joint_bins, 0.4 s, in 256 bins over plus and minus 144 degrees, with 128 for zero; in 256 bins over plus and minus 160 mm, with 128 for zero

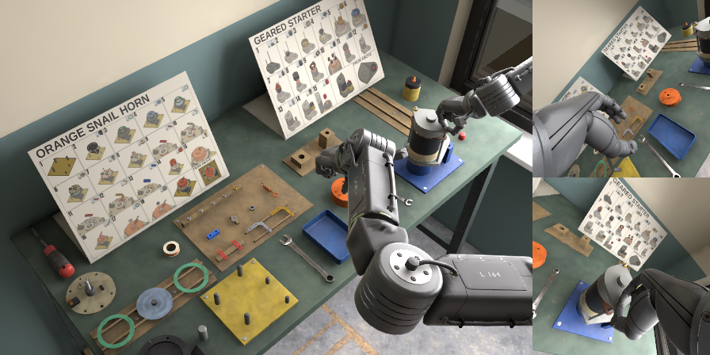R joints 108 37 -121 115 55 -71 103, 528 -141 181, 0 -2 -100, 97 -26 1, 1, tips 15 30 90, 15 48 92, 5 37 53, -8 36 47, -18 35 43. L joints 125 61 -124 114 80 -51 42, 532 239 272, 0 0 -100, -97 26 0, 37, tips 13 -14 105, 20 -64 105, 6 -64 106, -8 -34 55, -18 -32 50. Torso joints 765. Base. Camera 22 863 1164, 51 -43 -74, -66 -76 -1

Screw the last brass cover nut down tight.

131 135 124 126 136 154 87 27 127 124 128 127 133 128 128 128 129 128 128 129 128 128 129 128 128 128 128 128 128 128 116 128 128 128 128 128 128 128 128 128 128 128 128 128 128 128 129 128 128 128
